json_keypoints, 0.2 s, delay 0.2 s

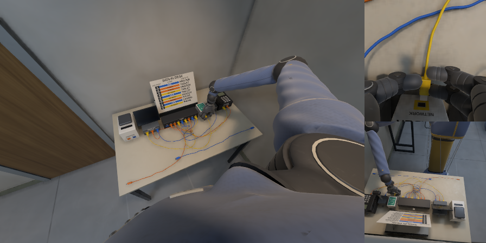R 731 -538 25, 1 2 -100, -4 100 2, 7, tips 0 -16 158, 15 11 158, -15 16 159. Base. Camera 126 -38 939, 56 -23 -79, -38 -92 0
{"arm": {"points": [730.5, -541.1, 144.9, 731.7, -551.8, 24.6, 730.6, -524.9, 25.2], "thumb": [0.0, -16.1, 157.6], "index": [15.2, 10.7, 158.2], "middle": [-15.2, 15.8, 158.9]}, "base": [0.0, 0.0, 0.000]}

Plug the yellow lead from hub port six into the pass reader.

{"arm": {"points": [742.6, -543.4, 143.0, 743.8, -549.7, 22.8, 742.9, -529.8, 23.4], "thumb": [0.0, -0.8, 148.2], "index": [15.2, -0.8, 152.3], "middle": [-15.2, 2.4, 152.3]}, "base": [-0.1, 0.0, 0.000]}
